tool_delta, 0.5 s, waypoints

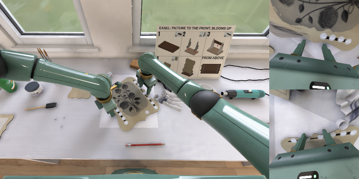R 59 569 416, 0 100 1, 59 0 -81, 56. L -131 568 280, 0 100 0, 58 0 -82, 57. Base. Head 0 54. Camera 583, 0 81 59, 100 0 0

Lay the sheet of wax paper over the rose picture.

R496499502500500500500 L507500502 B500500500 E500499
